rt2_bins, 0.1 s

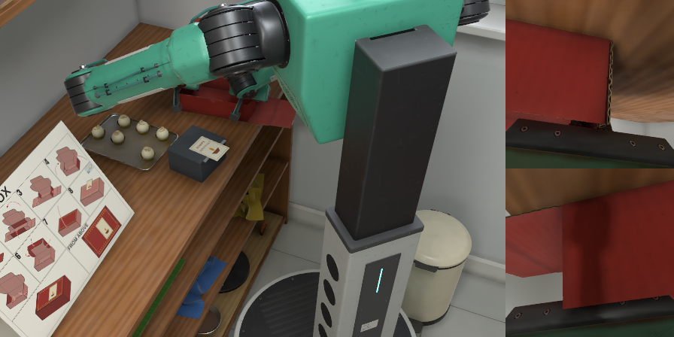R 547 22 838, 53 -40 -75, 60 80 1, 1. L 660 194 849, 56 -40 -72, 59 81 1, 10. Base. Camera -883 567 1999, 68 -25 -69, -35 -94 -1

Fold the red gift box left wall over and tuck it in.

0 128 128 128 128 128 128 255 128 128 128 128 127 129 221 128 128 128
